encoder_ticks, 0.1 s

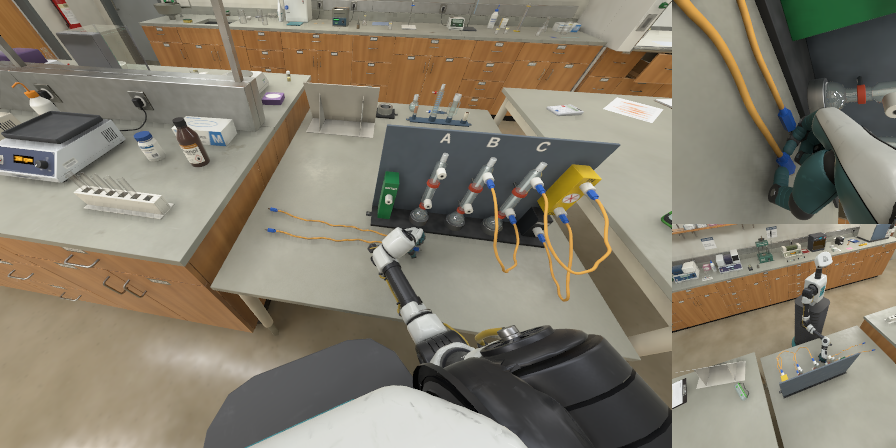R joints 6 15 79 -32 -66 28, 419 -469 0, -27 -49 -83, 87 -49 0, 7, tips 17 30 106, 18 60 107, 7 44 74, -10 40 66, -22 39 59. Torso joints 371. Base. Head -19 49. Camera 75 -30 708, 61 -22 -77, -33 -94 1
2121,2217,2943,1678,1297,2368,7,17,30,106,18,60,107,7,44,74,-10,40,66,-22,39,59,371,0,0,2048,1829,2601

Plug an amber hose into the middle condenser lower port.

2121,2215,2940,1680,1296,2366,0,20,50,96,22,43,96,7,44,71,-10,40,63,-21,40,57,371,0,0,2048,1828,2601
